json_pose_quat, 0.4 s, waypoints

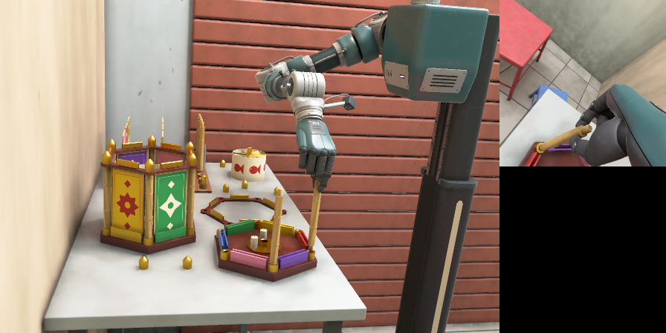R 343 219 188, 1 3 -100, -6 100 3, 4, tips 17 33 124, 17 58 125, 7 45 62, -10 43 56, -22 42 51. Base. Camera 666 1198 514, -17 -95 -28, -99 15 7
{"arm": {"position": [0.343, 0.219, 0.188], "rotation": [0.008, -0.030, 0.999, 0.016], "gripper": 0.004, "thumb": [0.017, 0.033, 0.124], "index": [0.017, 0.058, 0.125], "middle": [0.007, 0.045, 0.062], "ring": [-0.010, 0.043, 0.056], "little": [-0.022, 0.042, 0.051]}, "base": [0.000, 0.000, 0.000]}

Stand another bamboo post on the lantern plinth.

{"arm": {"position": [0.342, 0.219, 0.179], "gripper": 0.000, "thumb": [0.019, 0.049, 0.119], "index": [0.019, 0.042, 0.119], "ring": [-0.010, 0.042, 0.056]}}
